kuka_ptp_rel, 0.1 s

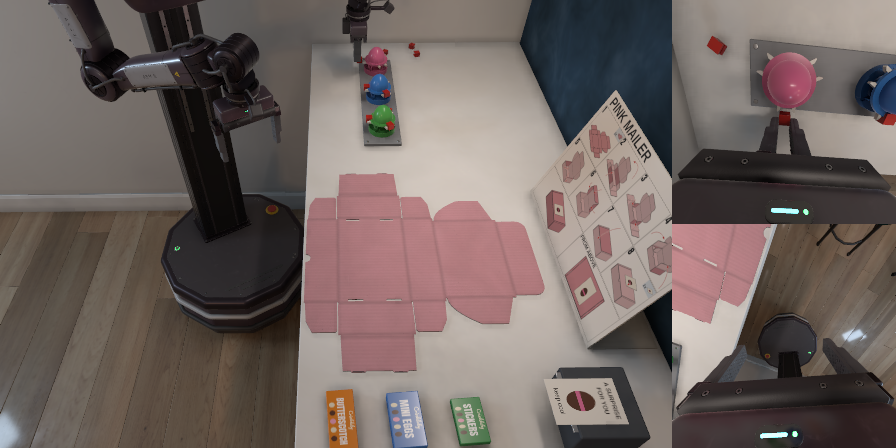R joints 3 -2 -36 110 -1 -113 37, 375 1 985, 0 0 -100, 0 -100 0, 110. L joints -22 104 -84 111 17 -8 -30, 10 495 860, 0 0 -100, 87 -49 0, 15. Torso joints 869. Base. Camera 1199 -263 1698, -57 33 -75, 50 86 -1

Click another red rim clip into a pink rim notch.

L: PTP_REL {A1 0.13, A2 0.23, A3 0.24, A4 -0.54, A5 -0.39, A6 0.72, A7 0.33}
L: GRIP(0.0)
